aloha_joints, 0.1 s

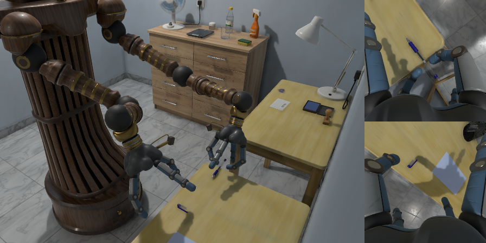R joints -34 59 64 103 -34 -97 44, 834 -331 98, 55 0 -84, 1 -100 0, 164, tips 0 -93 179, 144 0 159, 0 91 179, -141 0 162. L joints 12 64 -49 50 72 -84 29, 890 1 0, 2 -54 -84, -100 -6 1, 32, tips 0 26 163, 143 0 160, 0 -26 163, -146 0 157. Torso joints 150. Camera 1252 -838 794, -47 70 -54, 83 56 0
[0.207, 1.111, -0.854, 0.879, 1.255, -1.472, 0.498, 0.16, 0.000, 0.026, 0.163, 0.143, 0.000, 0.160, 0.000, -0.026, 0.163, -0.146, 0.000, 0.157, -0.596, 1.022, 1.123, 1.796, -0.596, -1.686, 0.765, 0.84, 0.000, -0.093, 0.179, 0.144, 0.000, 0.159, 0.000, 0.091, 0.179, -0.141, 0.000, 0.162, 0.150]

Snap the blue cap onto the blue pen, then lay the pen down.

[0.207, 1.107, -0.855, 0.877, 1.251, -1.466, 0.496, 0.16, 0.000, 0.026, 0.163, 0.147, 0.000, 0.156, 0.000, -0.026, 0.163, -0.147, 0.000, 0.158, -0.596, 1.022, 1.123, 1.796, -0.595, -1.686, 0.765, 0.76, 0.000, -0.086, 0.179, 0.146, 0.000, 0.158, 0.000, 0.080, 0.179, -0.146, 0.000, 0.158, 0.150]
